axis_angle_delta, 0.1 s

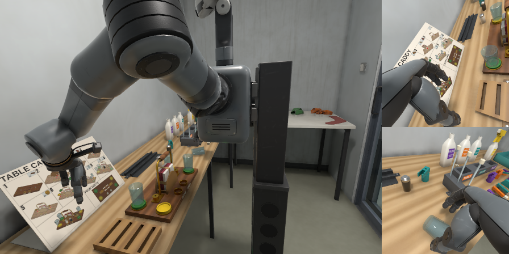R 292 -443 101, 27 26 -93, 56 -83 -7, 70, tips 17 3 124, 27 90 125, 6 90 124, -16 90 121. L 438 348 229, 0 0 -100, -71 71 0, 72, tips 17 -2 123, 28 -90 125, 6 -91 124, -13 -40 66. Base. Camera -45 722 545, 30 -91 -27, -95 -29 -6

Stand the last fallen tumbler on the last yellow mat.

right position: -0.1 -0.7 -1.0; rotation: -0.49 0.27 -0.83 9.0; gripper: 7.0; thumb: 0.0 0.0 0.0; index: 0.0 0.0 0.0; ring: 0.0 0.0 0.0
left position: 0.0 0.0 0.0; gripper: 7.3; thumb: 0.0 0.1 0.0; index: 0.0 0.0 0.0; middle: 0.0 -0.1 0.0; ring: 0.0 0.0 0.0
